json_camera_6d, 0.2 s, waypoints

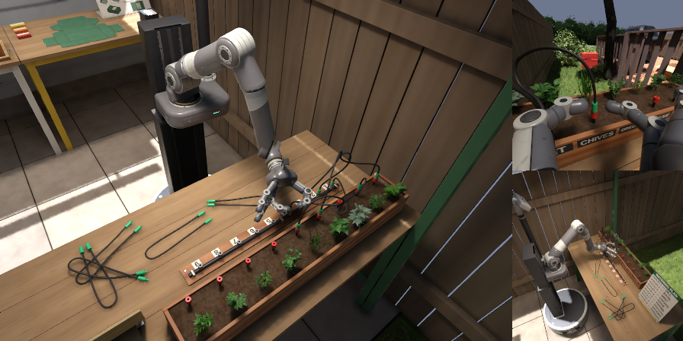R 129 131 1102, 28 76 -58, -96 18 -24, 26, tips 0 -27 158, 30 124 156, 0 22 160, -30 125 157. Base. Camera 1873, 4 -71 -70
{"arm": {"position": [0.129, 0.131, 1.102], "rotation": [0.078, -0.619, -0.781, -0.955, 0.177, -0.236], "gripper": 0.026, "thumb": [0.000, -0.027, 0.158], "index": [0.030, 0.124, 0.156], "middle": [0.000, 0.022, 0.160], "ring": [-0.030, 0.125, 0.157]}, "base": [0.000, 0.000, 0.000]}

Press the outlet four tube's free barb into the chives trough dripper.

{"arm": {"position": [0.113, 0.089, 1.110], "rotation": [0.120, -0.498, -0.859, -0.955, 0.178, -0.237], "gripper": 0.024, "thumb": [0.000, -0.025, 0.158], "index": [0.030, 0.125, 0.156], "middle": [0.000, 0.023, 0.160], "ring": [-0.030, 0.125, 0.157]}, "base": [0.000, 0.000, 0.000]}
